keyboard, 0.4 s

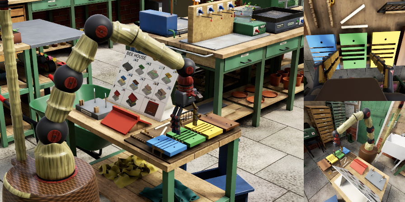R 146 866 1875, 2 100 1, 74 -2 67, 106. Base. Camera 952, 0 37 93, 100 1 0

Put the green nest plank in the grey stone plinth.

> a1 f11 s1 j1
